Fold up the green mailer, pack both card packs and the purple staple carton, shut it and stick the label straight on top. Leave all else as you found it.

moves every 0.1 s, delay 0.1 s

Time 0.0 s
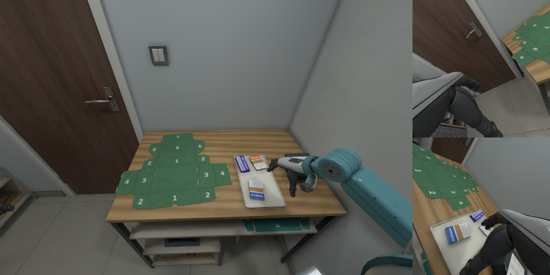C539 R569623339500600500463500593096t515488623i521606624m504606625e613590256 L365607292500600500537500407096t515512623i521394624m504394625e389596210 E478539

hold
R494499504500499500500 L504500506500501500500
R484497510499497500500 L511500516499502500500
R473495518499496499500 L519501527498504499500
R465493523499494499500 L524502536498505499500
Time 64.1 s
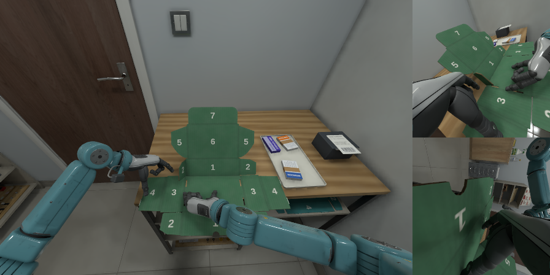C542 R492635324495557582400499494069t515486622i515598626m506543575e587602267 L457623330526595480439500421072t515512623i516394623m506456574e401598260 E498542

Rt509505501
Rt508505501
Rt509505501
Rt505506501
Rt508505501
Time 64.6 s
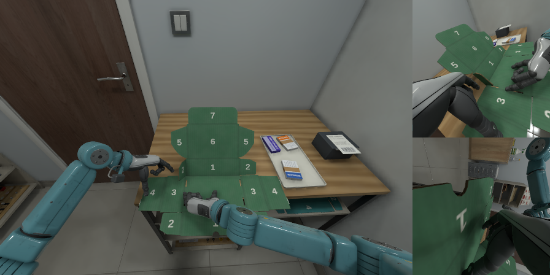C542 R492635324495557582400498495069t513487622i515598625m506543575e587602267 L457623330526595480439500421072t515512623i516394623m506456574e401598260 E498542

Rt502506501
Rt507504501
Rt503504501i507491502
Rt508503501
hold
Rt509502501
hold
Ri508491503
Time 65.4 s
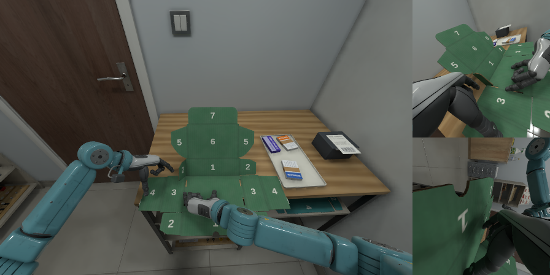C542 R493635324495557582400498495066t511490622i515599625m506543575e588602266 L457623330526595480439500421072t515512623i516394623m506456574e401598260 E498542

hold
hold
hold
Rt507503500
Ri508492501
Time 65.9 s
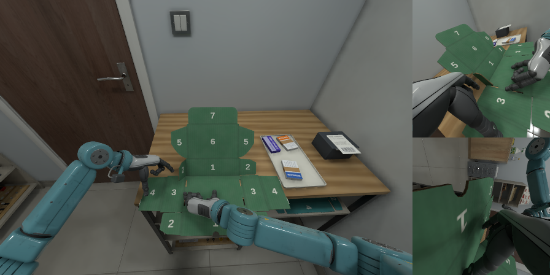C542 R493635324495557582400498495066t511490622i515598626m506543575e587602266 L457623330526595480439500421072t515512623i516394623m506456574e401598260 E498542

Rt508502501i508493502
Rt508502501i508493502
hold
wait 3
R503504501 L502506491505502503500t500498501i500506502
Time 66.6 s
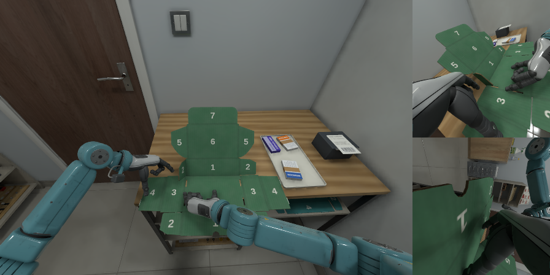C542 R493635324495557582400498495066t511490622i515599626m506543575e587602266 L457623330526595480439500421072t515512623i516394623m506456574e401598260 E498542

R504495502497500497500 L505510480511503506500t500493501i500515502
R507488502494500497500i506493501 L508513472514504507500t500489501i500518496
R511485503491501498500t502500500i503494501 L511513470515504507500t500487501i500514493
R514488506487502499500t498497501i499499500 L517514467515504507500t500489497i500511485
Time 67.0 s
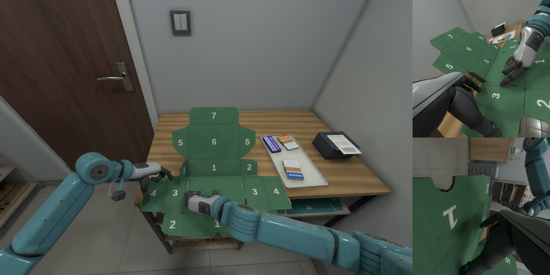C542 R494632324496560580400499496063t518491623i522595627m506543575e589600268 L459626323519598492436506424058t515505624i516409625m506456574e399601251 E498542

R516494507484502499500t497497500i495510498 L525513466514503506500t500489491i500505492
R518497507483503499500t497498500i494512497 L534509468511501502500t500487483i500504492e519517468
R518497507483503499500i495509497 L542505472507499499500t501490487i500501498
R518498508483503499500i497504498 L545502474504499498500t500492501i501508495m500500499
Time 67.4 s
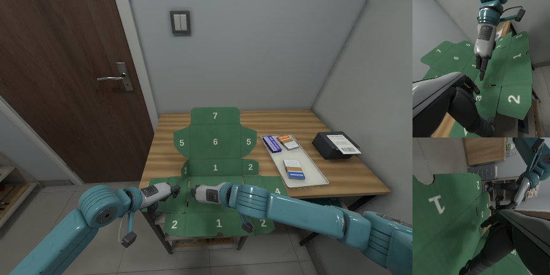C542 R501630326499576566400500499069t516489623i518601625m506543575e594592275 L468631310511599511432516429036t516489616i516420612m506456574e401606236 E498542

R519498508482502499500 L545501475503500498500t499503503i500501498m500500499
R519498507482502499500e509477514 L542501474503503497500t499501499i500501500
R519498507482503499500e508479512 L537501473503506497500t500500493i500497500m500500501
R518499508482503499500 L528500478502506497500m500500501
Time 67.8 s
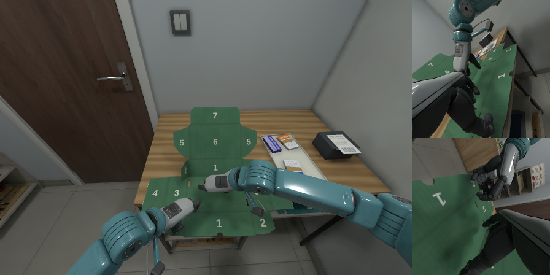C542 R509629328502589545400501502071t515488623i516605623m506543575e598583281 L487631300515598516432522430031t516485613i516423608m506456574e414612228 E498542

R518499508483503500500 L519500484502504498500
R517499507484502500500 L510500492501503499500
R515499506486502500500 L504500497t500500499
R509499504491501500500
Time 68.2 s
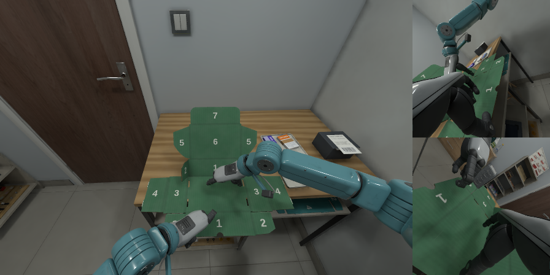C542 R517628330504598522400503506071t515488623i515605623m506543575e600577284 L496631292519597518428526435030t516484607i516422608m506456574e417613224 E498542

hold
hold
hold
hold
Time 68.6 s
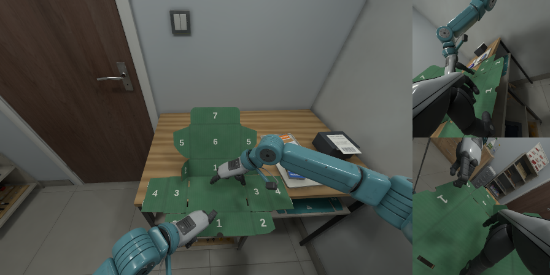C542 R519628331504599514400503506071t515488623i515605623m506543575e600575285 L496631292519597518428526435030t516484607i516422608m506456574e417613225 E498542

hold
hold
L500500499
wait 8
Re496510496
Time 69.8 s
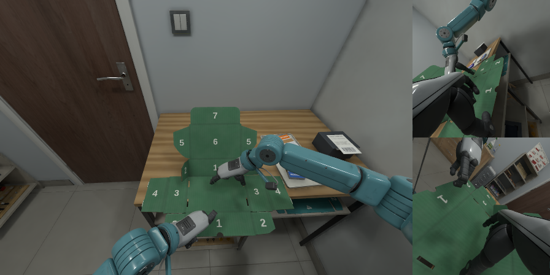C542 R519628331504599514400503506071t515488623i515605623m506543575e600575285 L496631292519597518428526435030t516484607i516422608m506456574e417613224 E498542

Re492520491
Re489526488
R500500500e487526488 L500500500
Re486525488
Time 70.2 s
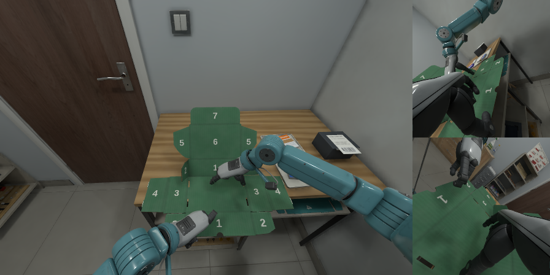C542 R519628331504599514400503506071t515488623i515605623m506543575e597582282 L496631292519597518428526435030t516484607i516422608m506456574e417613224 E498542

Re483524488
Re481524488
Re484518491
hold
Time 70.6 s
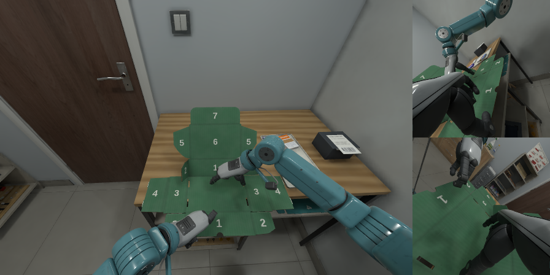C542 R519628331504599514400503506071t515488623i515605623m506543575e591593277 L496631292519597518428526435030t516484607i516422608m506456574e417613225 E498542

hold
hold
hold
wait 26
R506506499 L506503499500499499500
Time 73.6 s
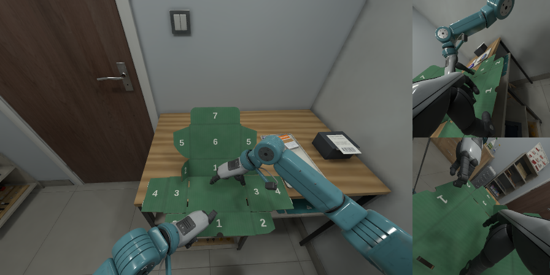C542 R519628331504599514400503506071t515488623i515605623m506543575e589595276 L496631292519597518428526435030t516484607i516422608m506456574e417613224 E498542

R511513499 L512507498501499499500
R509517499 L510515498502499498500
R503518500 L505520499503499497500
R500517500 L501520500503499497500
